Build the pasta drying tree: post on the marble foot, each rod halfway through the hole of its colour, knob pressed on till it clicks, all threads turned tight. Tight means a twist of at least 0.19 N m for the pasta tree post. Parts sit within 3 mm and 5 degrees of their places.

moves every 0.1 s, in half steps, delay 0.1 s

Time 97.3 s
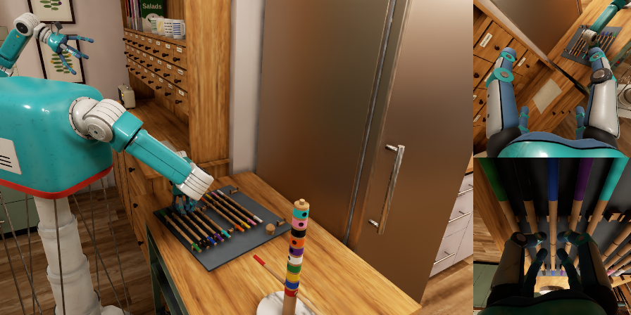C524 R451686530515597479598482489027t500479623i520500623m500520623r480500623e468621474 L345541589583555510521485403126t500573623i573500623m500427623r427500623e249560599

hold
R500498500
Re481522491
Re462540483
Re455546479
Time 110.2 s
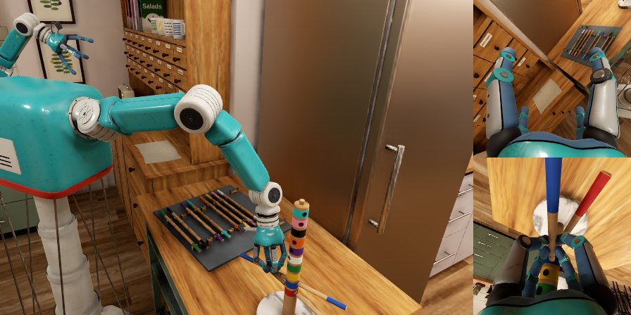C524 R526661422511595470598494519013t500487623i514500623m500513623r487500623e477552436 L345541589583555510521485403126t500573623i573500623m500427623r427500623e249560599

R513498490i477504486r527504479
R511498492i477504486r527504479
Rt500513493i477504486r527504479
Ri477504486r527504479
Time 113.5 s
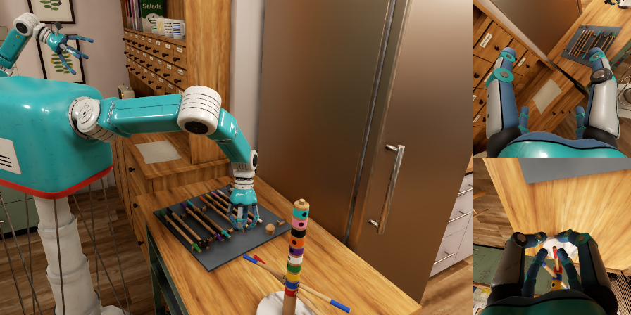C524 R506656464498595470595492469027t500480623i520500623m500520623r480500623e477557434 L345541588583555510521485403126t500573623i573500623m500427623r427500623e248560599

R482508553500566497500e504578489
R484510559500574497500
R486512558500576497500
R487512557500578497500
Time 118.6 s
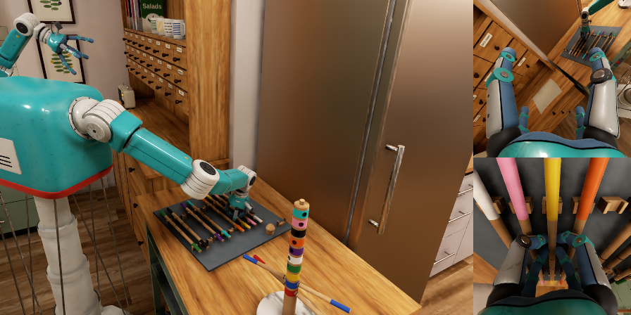C524 R501693533485597519402482511018t500484623i517500623m500515624r486500624e473614466 L345541589583555510521485403126t500573623i573500623m500427623r427500623e249560599

Rt500519490i474500485m500477485r522500485
Rt500519489i473500483m500476484r523500484
hold
Ri475500484
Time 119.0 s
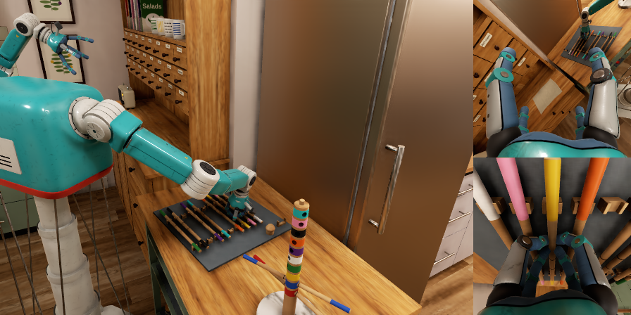C524 R501693533485597519402482511013t500487623i514500623m500513623r487500622e473614466 L345541589583555510521485403126t500573623i573500623m500427623r427500623e249560599

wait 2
R499490498
R499480498
R500466490499500496500
R500454480500500493500e507482460
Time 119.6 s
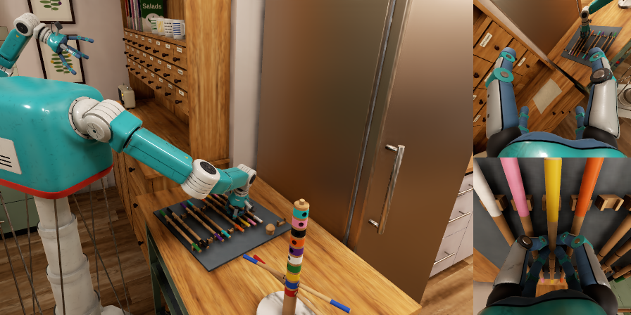C524 R501691532485597519402483511013t500487623i514500623m500513623r487500622e474613465 L345541589583555510521485403126t500573623i573500623m500427623r427500623e249560599

R500440463502502486500
R500432443501506477500
R499426421500508470500
R497424408501510467500
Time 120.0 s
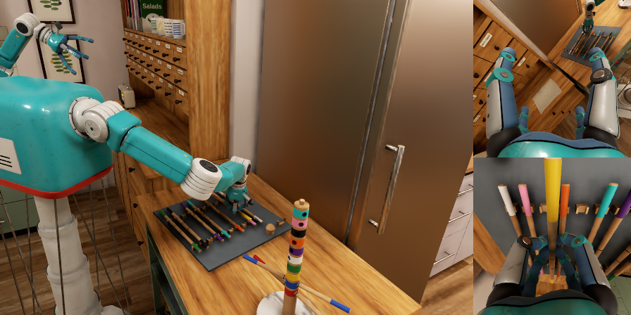C524 R502676520502598520401500515013t500487623i514500623m500513623r487500622e476602445 L345541589583555510521485403126t500573623i573500623m500427623r427500623e249560599

R495426402501516467500
R492430402500528470500e481412407
R487438405505542476500e468434417
R484446408508554484500t500517490m501476483
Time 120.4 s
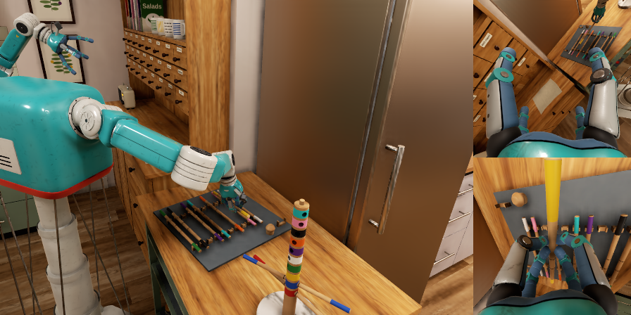C524 R501661499528594518409521535013t500487623i514500623m500513623r487500622e472583424 L345541589583555510521485403126t500573623i573500623m500427623r427500623e249560599

R483456410511564492500
R484462418515570496500
R483468423517572500500e435522436
R481476427520572503500e424544442
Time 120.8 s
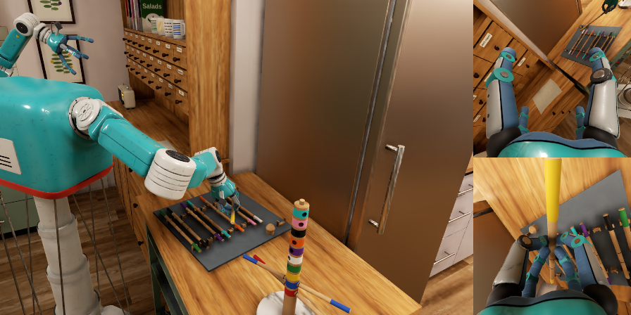C524 R498652481539591511438518576013t500487623i514500623m500513623r487500622e459583408 L345541589583555510521485403126t500573623i573500623m500427623r427500623e249560599

R478482429522572506500e401588451
R474486432524570509500e389604465
R470492433527570513500e387600482
R468496434528568514500e386592497
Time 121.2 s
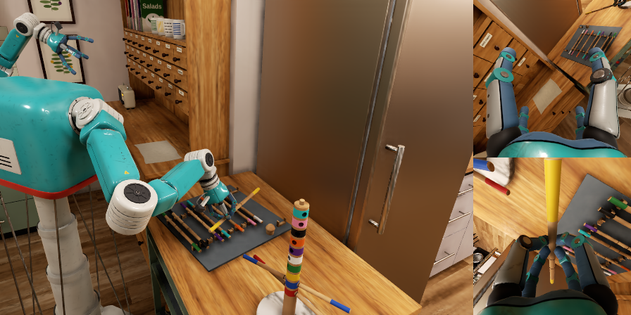C524 R492649466537592507486499599013t500487623i514500623m500513623r487500622e436603400 L345541589583555510521485403126t500573623i573500623m500427623r427500623e249560599

R465502436529566516500e385588513
R464504437532564516500e388578523
R461508437536564515500e389564528
R460508435541562515500e390554537
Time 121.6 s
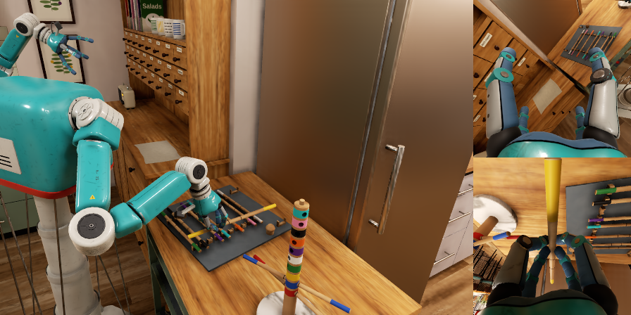C524 R484651453531594513536476590013t500487623i514500623m500513623r487500622e412619404 L345541589583555510521485403126t500573623i573500623m500427623r427500623e248560599

R458510437542560513500e392546545
R458512439544558509500
R462512441544554505500
R467508442540548503500
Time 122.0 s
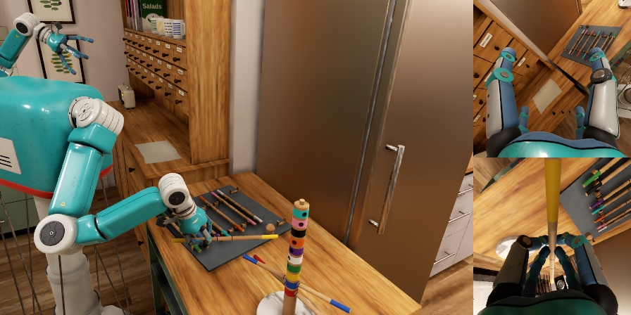C524 R476653442532590528568457560013t500487623i514500623m500513623r487500622e394626411 L345541589583555510521485403126t500573623i573500623m500427623r427500623e248560599

R480506453531538502500
R494506465523528501500
R505502479513516500500
R510500490504506499500i476500485m501475483r523500484
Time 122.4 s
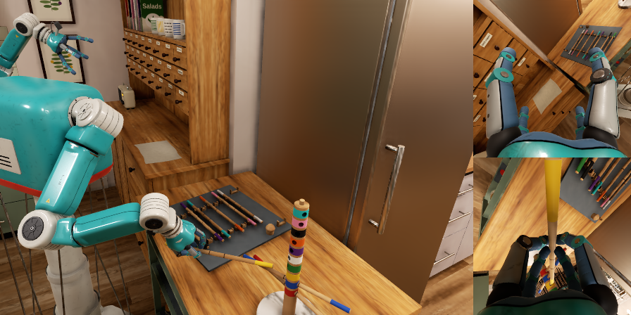C524 R473655432540583538581448529013t500487623i514500623m500513623r487500622e382626417 L345541589583555510521485403126t500573623i573500623m500427623r427500623e248560599

R508498497
hold
hold
R507498502
R516500505t500516491m501475483
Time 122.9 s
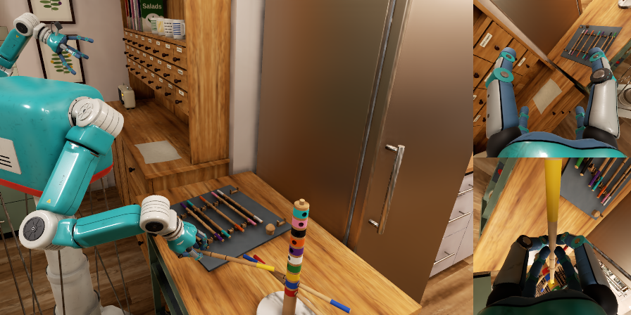C524 R474655432541583538581448528013t500487623i514500623m500513623r487500622e383627416 L345541589583555510521485403126t500573623i573500623m500427623r427500623e248560599

R521500505500502500500m501475483
R521500502m501475483
R516498498m501475483
R510498497m501475483
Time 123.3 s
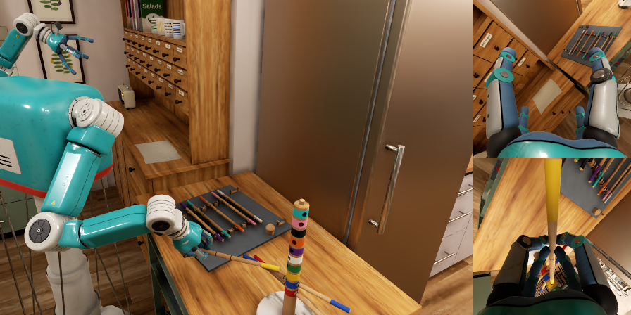C524 R478655433541583537581448528013t500487623i514500623m500513623r487500622e387628416 L345541589583555510521485403126t500573623i573500623m500427623r427500623e248560599

R506498498m501475482
R502498499m501475482
Rm501475482
Rm501475482
Rm501475482
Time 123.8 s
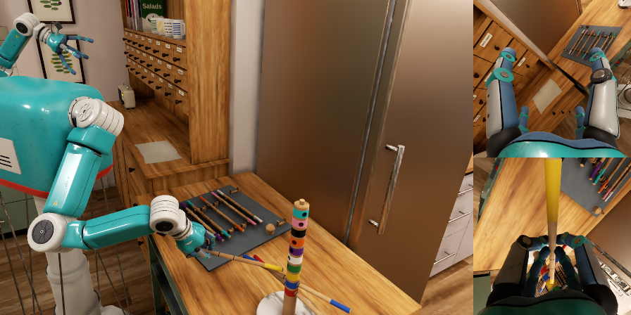C524 R479655432541583537581448528013t500487623i514500623m500513623r487500622e388628416 L345541589583555510521485403126t500573623i573500623m500427623r427500623e248560599

Rm501475482
Rm501475482
Rm502475482
Rm502475482
R503500498m502475482
R508500497m502475482
R512500496m502475482
R515500494m502475482
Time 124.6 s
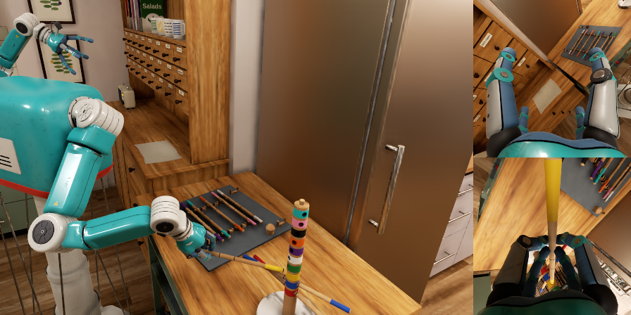C524 R481655432541583537581448528013t500487623i514500623m500513623r487500622e389628415 L345541589583555510521485403126t500573623i573500623m500427623r427500623e248560599

R514498495m502475482
R512496496m502475482
Rm502475482
R502498499m502475482
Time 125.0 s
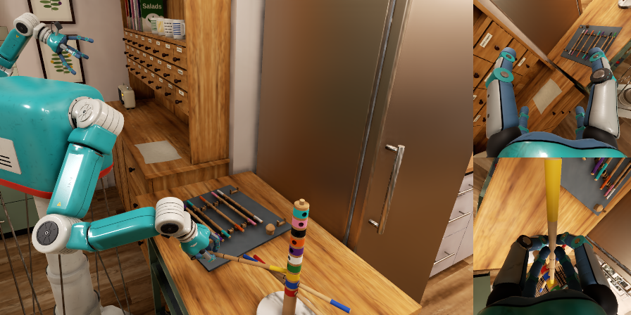C524 R483655431541583537581448528013t500487623i514500623m500513623r487500622e392628414 L345541589583555510521485403126t500573623i573500623m500427623r427500623e248560599

Rm502475482
Rm502475482
Rm502475481
Rm502475481
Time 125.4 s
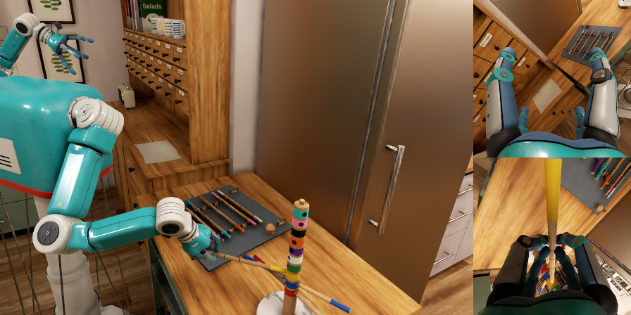C524 R483655431541583537581448528013t500487623i514500623m500513623r487500622e392628414 L345541589583555510521485403126t500573623i573500623m500427623r427500623e248560599

Rm502475481
R503498498501500502500m502475482
R509496496m502475482
R524496492m502475482
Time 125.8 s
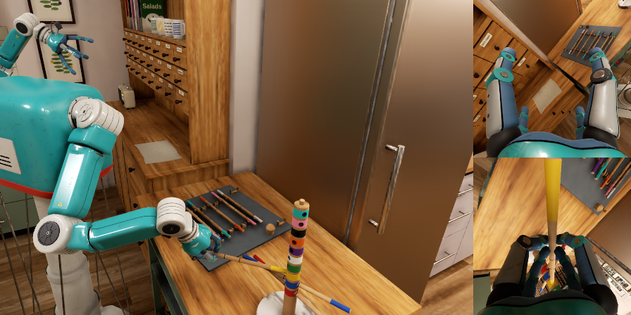C524 R484655431540583538581448527013t500487623i514500623m500514622r487500622e393628414 L345541589583555510521485403126t500573623i573500623m500427623r427500623e248560599

R536496488m502475482r524500484
R551496485m502474482
R563496481m502474482
R569498479m502474482
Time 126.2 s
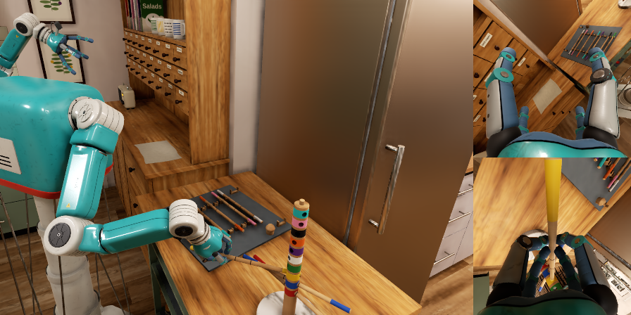C524 R495655427540583538581449527013t500487623i514500623m500514622r487500622e403627411 L345541589583554510521485403126t500573623i573500623m500427623r427500623e248560599

R571498478m502474482
R571498478m502474482
R569498476500500500500m502474482
R568498477m502474482
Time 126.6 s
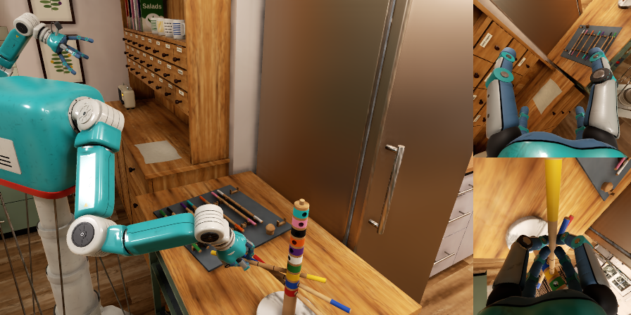C524 R508655423540584538581449528013t500487623i514500623m500514622r487500622e415625410 L345541589583554510521485403126t500573623i573500623m500427623r427500623e248560599

R563498481m502474482
R548498487m502474482
R528498491m502474482
R514496495m502475482
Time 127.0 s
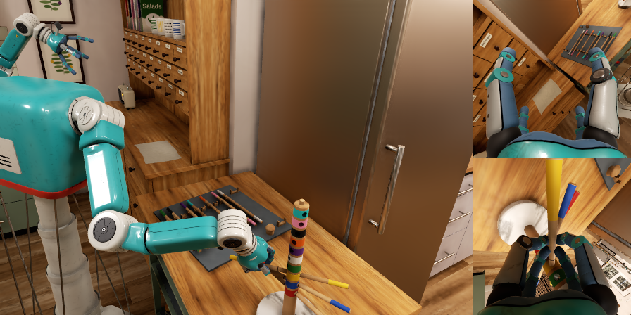C524 R521655419540584538582449527013t500487623i514500623m500513622r487500622e429621409 L345541589583555510521485403126t500573623i573500623m500427623r427500623e248560599

Rm502475482
Rm502475482
Rm502475482
Rt501515492m502475482
Rt501515492m502474482
Rt501515492m502474482
Rm502474481r524500483
Rt501516491m502474481
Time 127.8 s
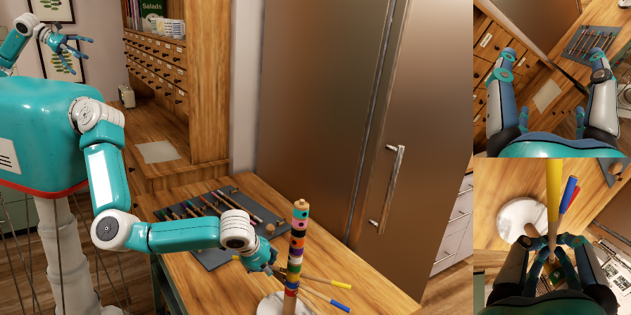C524 R521655419540584538582449527013t500487623i514500623m500513622r487500622e429620409 L345541589583555510521485403126t500573623i573500623m500427623r427500623e248560599

R506498498t501516491m502474481
R513498498t501515491m502474481
R515500496t501515491m503474481
R513500498t501515491m503475481
R507498500t501515492m503475482
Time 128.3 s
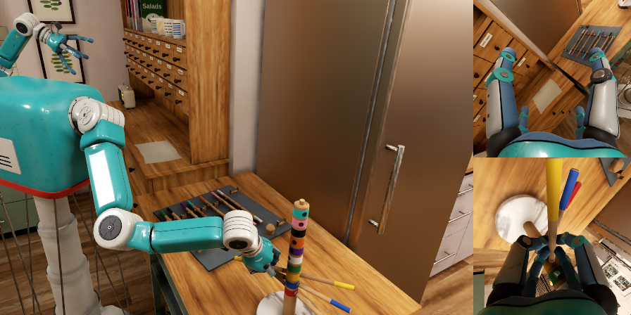C524 R523656418540584538582449527013t500487623i514500623m500513622r487500622e432619410 L345541589583555510521485403126t500573623i573500623m500427623r427500623e248560599

Rt501515491m503475482
Rt501515491m503475482
Rt501515491m503475482
Rt501512494i481500490m502480487r519500488
Rt500504498i493500497m501493496r507500496
Rt500499500i501500500m500501500r499500500
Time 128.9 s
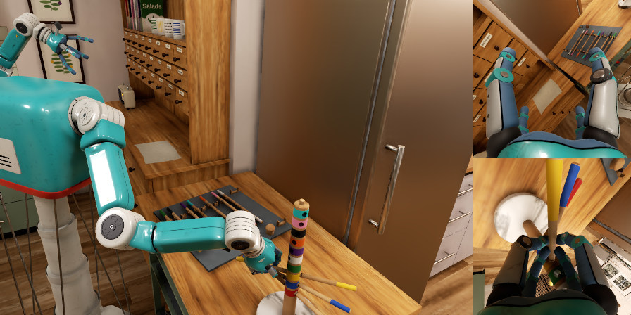C524 R524656418540584538582449527013t500487623i514500623m500513622r487500622e432619410 L345541589583555510521485403126t500573623i573500623m500427623r427500623e248560599

Rt500498500i502500500m500502500r498500500
Rt500497499i503500499m500504500r497500500
Rt500496499i504500499m500505500r496500500
Rt500489499i510500499m500512500r489500500
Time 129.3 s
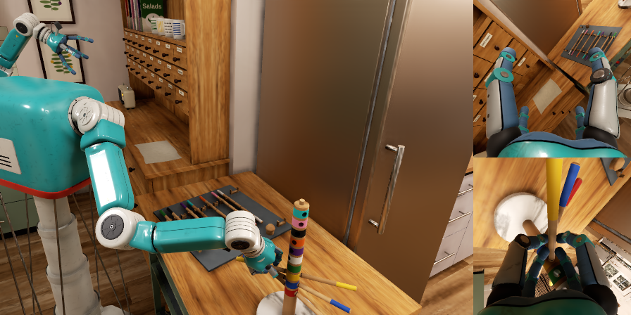C524 R524655418540584538581449528019t500484623i517500623m500516622r485500622e432619410 L345541589583555510521485403126t500573623i573500623m500427623r427500623e248560599

Rt500489500i509500500m500509501r487500500
Rt500493501i506500501r490500501
Rt500499501r496500501
hold
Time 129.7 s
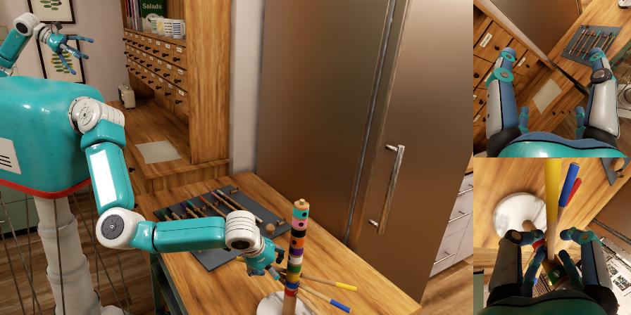C524 R524656418540584538581449528038t500473623i526500623m500525623r473500623e432619410 L345541589583555510521485403126t500573623i573500623m500427623r427500623e248560599

Rt500501500r501500500
hold
Rr501500500
hold
Rt500505500i495500500m500496500r504500500
R498492497r505500500
R495484496i495500500m500495500r505500500
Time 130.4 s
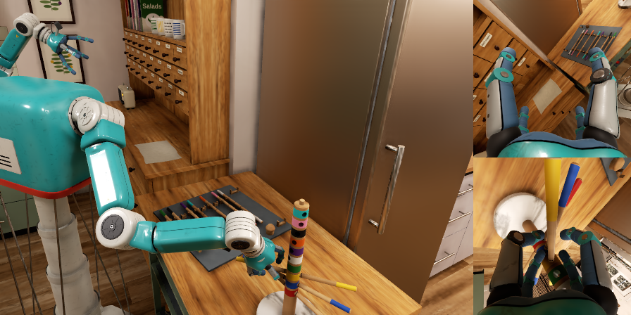C524 R524656418540584538581449528034t500477623i524500624m500524623r475500623e432619410 L345541589583555510521485403126t500573623i573500623m500427623r427500623e248560599

R488476504493494500500t500505498i492500497m500493498r508500498e494498495
R480472517483486500500t500501500i499500500m500498500r502500500
R474470539470476500500
R469470563459466498500i502500501
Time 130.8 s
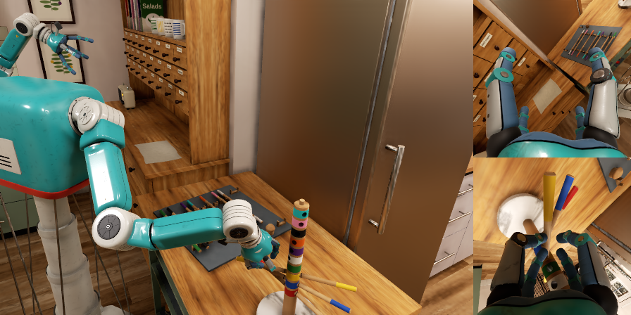C524 R521651420537587533579452538025t500481623i519500622m500519622r481500623e431619408 L345541589583555510521485403126t500573623i573500623m500427623r427500623e248560599

R466474582450456497500
R463482592446450495500
R460486594447448492500
R457488594450446490500
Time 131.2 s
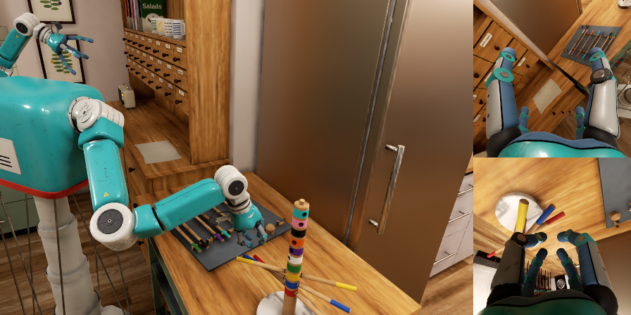C524 R513646438533594510558471576026t500480623i520500623m500520623r480500623e431614405 L345541589583555510521485403126t500573623i573500623m500427623r427500623e248560599

R452494590456440491500
R448500588461436491500
R444510586468432494500
R439518582473430497500
